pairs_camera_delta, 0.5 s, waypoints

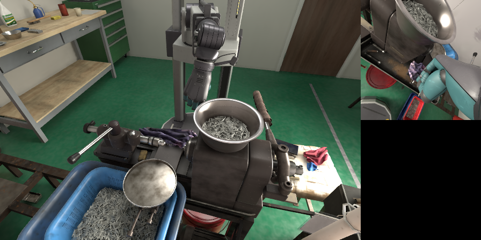R 68 -50 677, -1 50 87, -31 82 -48, 0, tips 21 45 80, 18 50 119, 6 37 87, -9 31 78, -20 32 71. Camera 641, -1 -75 -66

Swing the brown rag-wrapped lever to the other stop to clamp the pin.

position x=+101 y=-18 z=+31 rotation rx=+6.0 ry=+2.1 rz=+5.2 thumb thumb_x=+0 thumb_y=+0 thumb_z=+0 index index_x=+0 index_y=+0 index_z=+1 middle middle_x=+0 middle_y=+0 middle_z=+0 ring ring_x=+0 ring_y=+0 ring_z=+0 little little_x=+0 little_y=+0 little_z=+0
